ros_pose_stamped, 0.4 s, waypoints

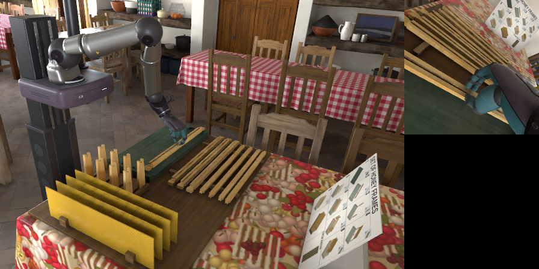R 402 274 841, 4 0 -100, 100 -1 4, 11, tips 15 37 122, 23 62 124, 6 65 124, -10 43 56, -22 42 50. Base. Camera 1083 -804 1526, -41 79 -45, 88 48 5
pose: {position: {x: 0.4025, y: 0.2742, z: 0.8407}, orientation: {x: 0.712, y: 0.702, z: 0.013, w: 0.014}}
gripper: {position: 0.0111}
thumb: {thumb_x: 0.0155, thumb_y: 0.0374, thumb_z: 0.1219}
index: {index_x: 0.0233, index_y: 0.0622, index_z: 0.1241}
middle: {middle_x: 0.0061, middle_y: 0.0648, middle_z: 0.1240}
ring: {ring_x: -0.0101, ring_y: 0.0428, ring_z: 0.0556}
little: {little_x: -0.0220, little_y: 0.0417, little_z: 0.0505}
base: {forward: 0.0000, left: 0.0000, turn_left: 0.000}

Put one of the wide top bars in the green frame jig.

pose: {position: {x: 0.4019, y: 0.2731, z: 0.8361}, orientation: {x: 0.714, y: 0.700, z: 0.015, w: 0.014}}
gripper: {position: 0.0000}
thumb: {thumb_x: 0.0166, thumb_y: 0.0435, thumb_z: 0.1195}
index: {index_x: 0.0231, index_y: 0.0600, index_z: 0.1235}
middle: {middle_x: 0.0059, middle_y: 0.0600, middle_z: 0.1223}
ring: {ring_x: -0.0106, ring_y: 0.0421, ring_z: 0.0561}
little: {little_x: -0.0213, little_y: 0.0409, little_z: 0.0511}
base: {forward: -0.0001, left: 0.0001, turn_left: 0.000}
